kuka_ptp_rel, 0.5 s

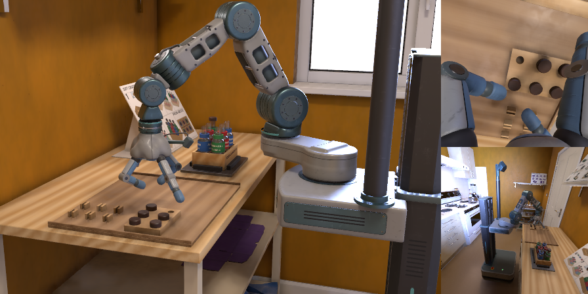R joints 28 -66 24 110 0 46 -20, 496 154 874, 0 0 -100, 52 85 0, 38, tips 0 -29 127, 124 0 138, 0 29 127, -124 0 138. Torso joints 572. Base. Camera -69 1365 1331, 29 -93 -25, -95 -30 1

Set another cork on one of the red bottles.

PTP_REL {A1 2.54, A2 -2.75, A3 7.21, A4 -0.95, A5 0.00, A6 -6.28, A7 0.21}
